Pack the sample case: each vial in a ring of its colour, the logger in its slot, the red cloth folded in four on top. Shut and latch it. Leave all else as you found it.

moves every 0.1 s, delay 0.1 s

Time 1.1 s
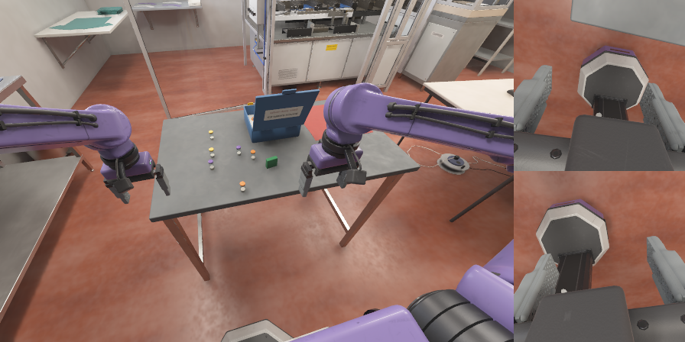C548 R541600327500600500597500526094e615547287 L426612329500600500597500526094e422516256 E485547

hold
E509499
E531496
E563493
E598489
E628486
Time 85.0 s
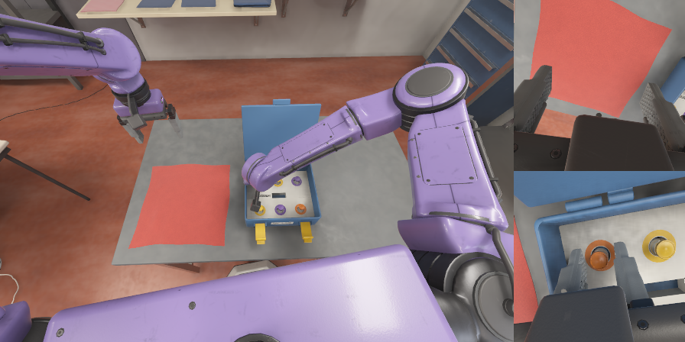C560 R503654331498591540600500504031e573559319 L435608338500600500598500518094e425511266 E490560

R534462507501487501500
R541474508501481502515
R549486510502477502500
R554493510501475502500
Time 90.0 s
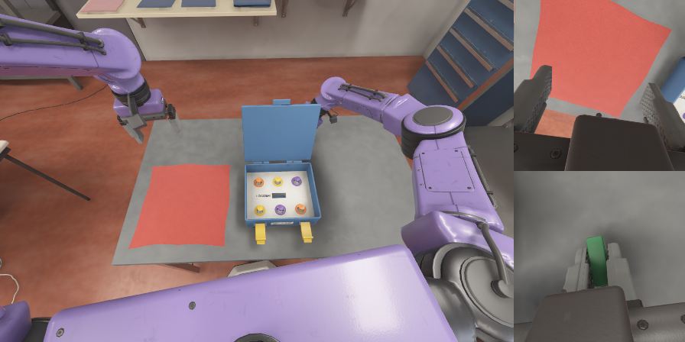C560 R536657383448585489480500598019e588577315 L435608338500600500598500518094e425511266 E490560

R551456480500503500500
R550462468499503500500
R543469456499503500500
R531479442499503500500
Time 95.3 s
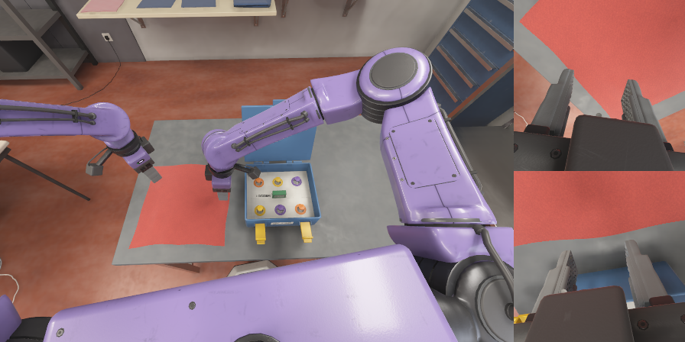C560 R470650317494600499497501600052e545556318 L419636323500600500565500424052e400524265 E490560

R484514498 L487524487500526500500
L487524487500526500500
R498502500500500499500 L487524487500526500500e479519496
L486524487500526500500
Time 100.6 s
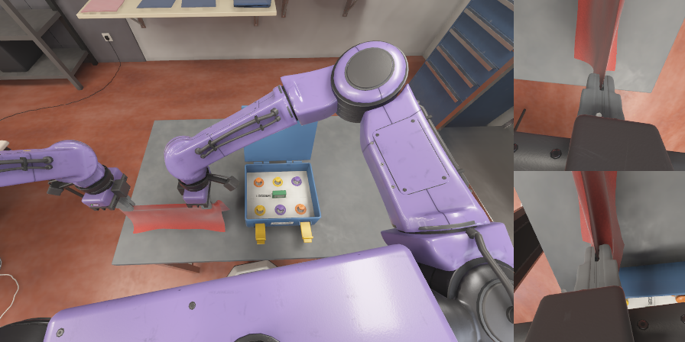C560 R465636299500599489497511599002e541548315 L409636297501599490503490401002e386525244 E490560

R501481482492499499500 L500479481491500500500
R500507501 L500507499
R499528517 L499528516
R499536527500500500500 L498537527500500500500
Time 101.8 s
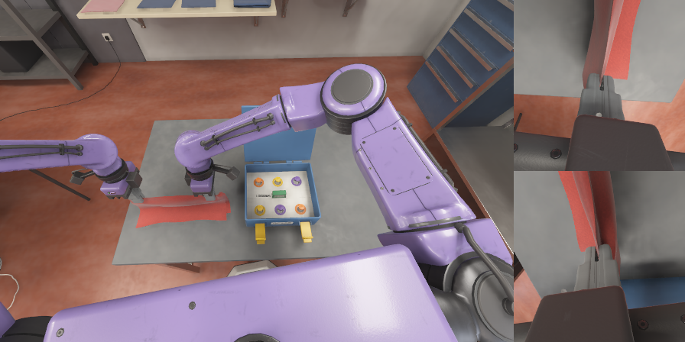C560 R464650312501599487496513599002e540559317 L409650309501599487503487401002e388534262 E490560

R499531537506500501500 L499531537507499501500e506528527
R500528534506500501500 L499527535506500501500
R499523532506500500500 L499523532506500500500
R499520529506500500500 L499519530506500500500
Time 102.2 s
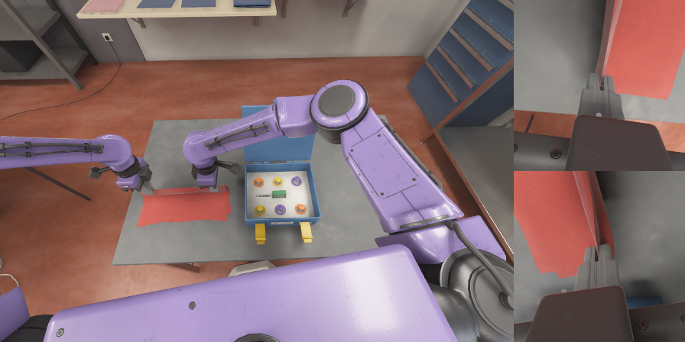C560 R464661325500600493496507600002e537568317 L408661322500600493504493400002e390545273 E490560

R499516526505500500500e495515498 L499516527e505511510
R499513523504500500512e497514499 L499513524505500500512e506514512
R500509518503500500500 L499509519e505511509
R500505513502500500510 L500505513502500501516e503508506
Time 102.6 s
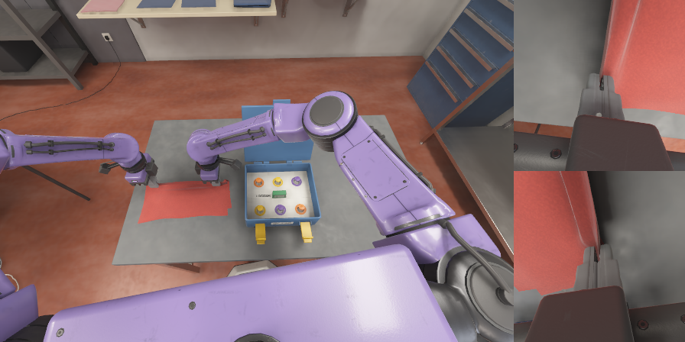C560 R464666333500600498496502600014e536571317 L408666330500600498504498400008e392549276 E490560

R500501511 L500501511e502505504
R500500511501500501506 L500500511501500500506e502505504
R499500513 L499500513
R499500516 L499500516
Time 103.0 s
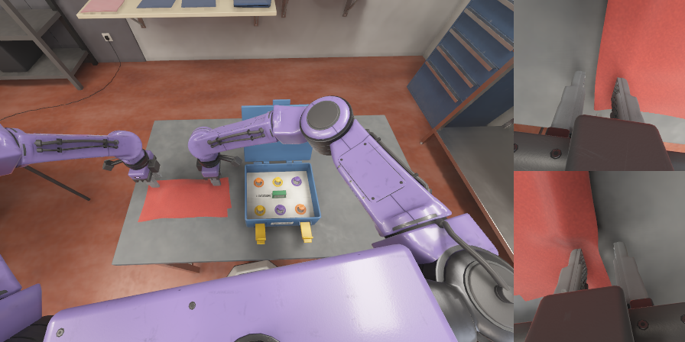C560 R464667337500600499496501600030e535574316 L408667335500600500504500400030e393552279 E490560

R499500517 L500500517
R500498516 L500498517
R500488511 L500488512
R502474504 L500477506500499500531
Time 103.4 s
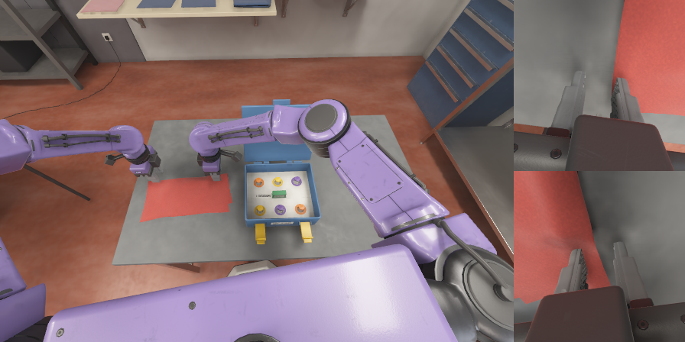C560 R463667342500600500496500600030e534575316 L407667339500600500503500400030e394554280 E490560

R508459493e517469506 L500471499500494500500
R516449481e527460508 L499474492500487500500
R524447469e536452506 L499482489500481500500
R531447461e540449503 L499490488499477500500
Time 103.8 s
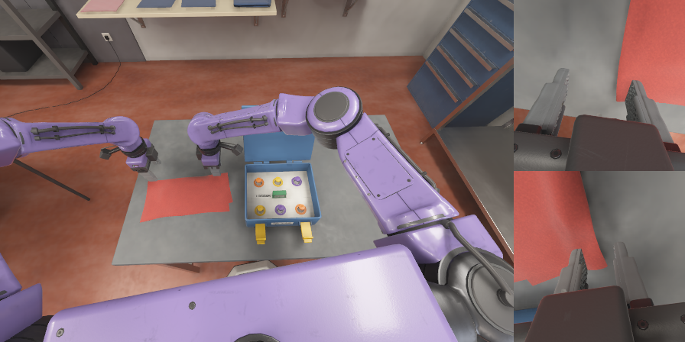C560 R466654340499600500496500600030e541563318 L407658340500600500511500401061e394547278 E490560

R538451459e544451499 L499495487499476500500
R544454461499500499522e548455496 L499498487499475500500
R552459468e554462493 L499499485499475500500
R559465475e560468490 L499499485499474499500
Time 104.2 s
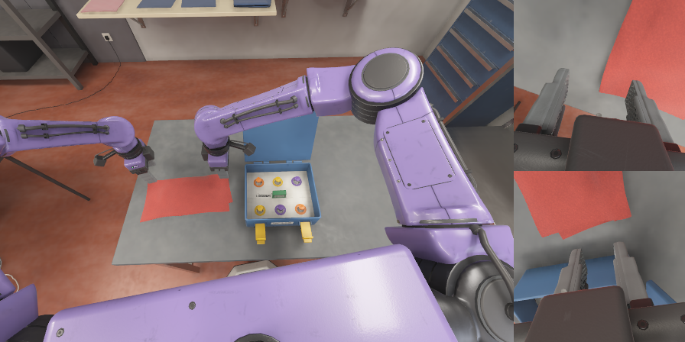C560 R476641329499600501496499600039e552551318 L407657336500600500534499406061e395544277 E490560

R566472485e566477487 L499500484500475500500
R571477493e570484483 L499500484500474499500
R573481498e572491479 L499500484500475500500
R574483501e572496474 L499500484499474499500
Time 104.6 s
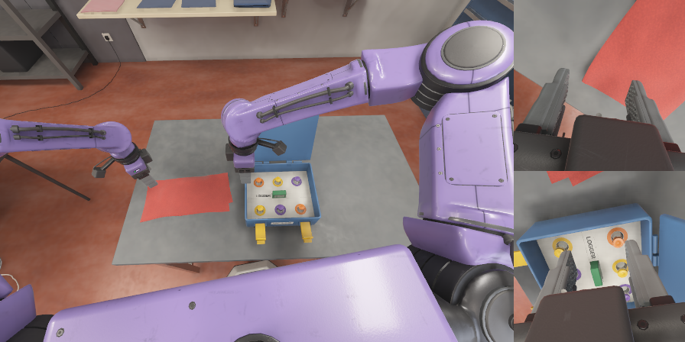C560 R495630324499600500496500600052e573543315 L406657332501600500559499419061e396540276 E490560

R574483501e572501468 L499499484499475500500
R574484502e570506463 L499500484499475500500
R574483502e568512458 L499499484499475500500
R573483504500500499500e564518454 L499500484499475499500
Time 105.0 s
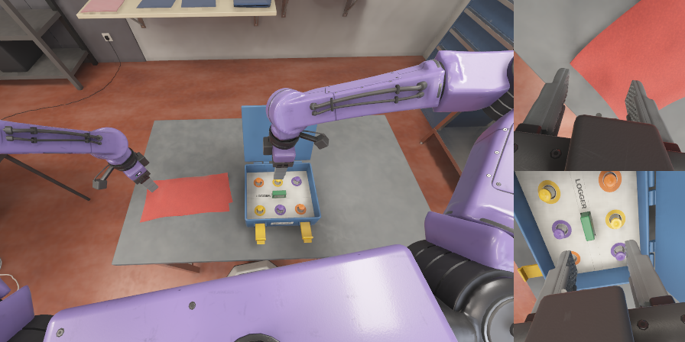C560 R518625324499600500496500600052e596542305 L406657326502600499579498439061e398536274 E490560

R573482508502500499500e560524450 L498499485500474499500
R572482512504500499500e556532447 L498500485500475500500
R571482518509500499500 L498500485500474500500
R570481522513500499500 L499500484499475500500
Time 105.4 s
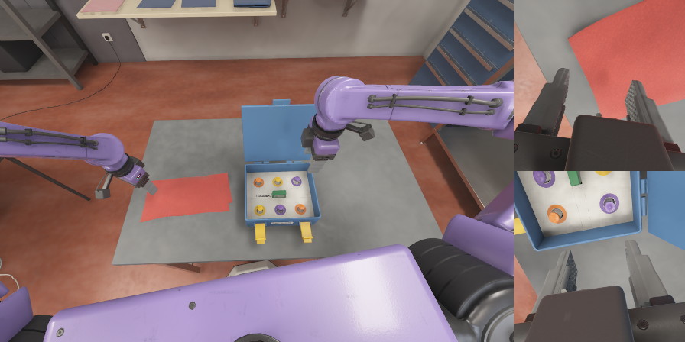C560 R541619327499600502496498600052e617549290 L406657322503600500593497464061e399533274 E490560

R570480526517500499500 L499500484499475499500
R569479529518500499500 L499500485499477500500
R566480530518501499500 L499500488500481500500
R562481529517501499500 L499500491500485500500
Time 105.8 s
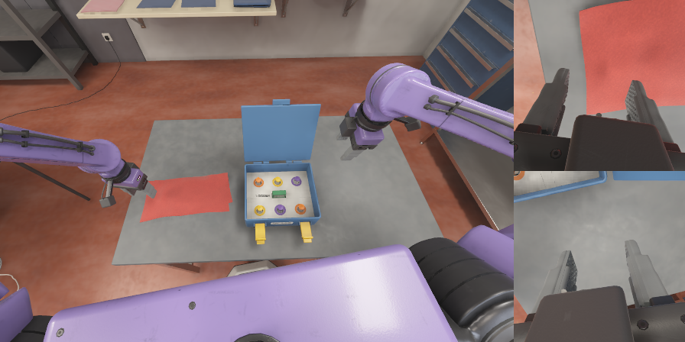C560 R563612334498598518496482598052e629565272 L405657317503600500599497490061e402530273 E490560

R553484525515501499500
R541487519511500499500
R526492512507501499500
hold
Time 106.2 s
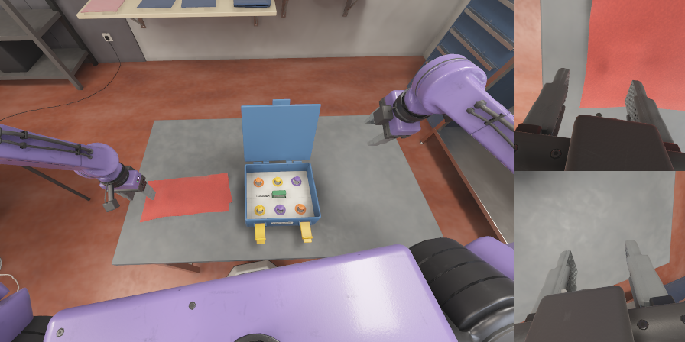C560 R582606343498594535496465594052e632580260 L405656314503600500600497504061e403528273 E490560

hold
hold
hold
L502511506
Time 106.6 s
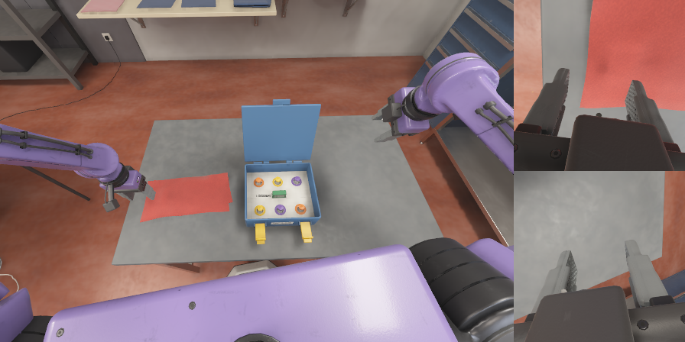C560 R584606344499593537497463593052e632581260 L405657314503600500600497504061e404528273 E490560

L503522511
L504530515
L504530515
L503525510
